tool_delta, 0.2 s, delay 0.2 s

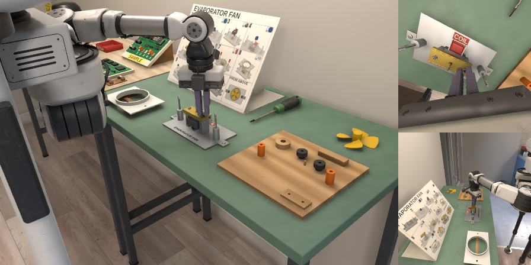R -12 418 878, 0 100 0, 98 0 -22, 8. Base. Camera 483, -3 48 88, 100 6 0

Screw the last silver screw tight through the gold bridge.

R500501500500500603492
